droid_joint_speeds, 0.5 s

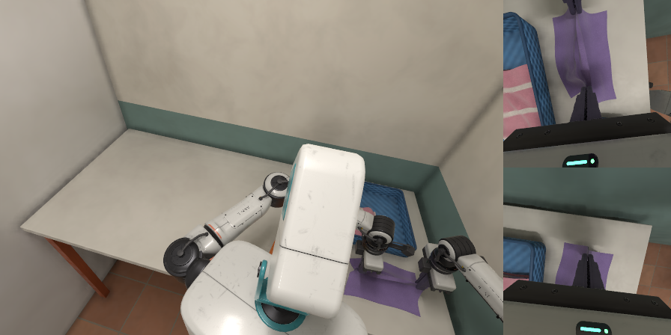R joints 117 56 -119 100 -88 81 112, 498 -352 66, 13 -14 -98, -94 -32 -8, 3. L joints 101 -12 -96 70 -83 76 11, 439 -173 66, 12 -14 -98, -95 -32 -7, 2. Torso joints 242. Base. Camera -123 -18 887, 63 36 -69, 55 -83 7

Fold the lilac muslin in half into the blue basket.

[0.25, 0.03, 0.12, 0.02, 0.11, 0.13, -0.06, 1.00, 0.31, -0.01, 0.09, 0.00, 0.10, 0.19, 0.05, 0.97, -0.001, 0.000, 0.000, 0.000]
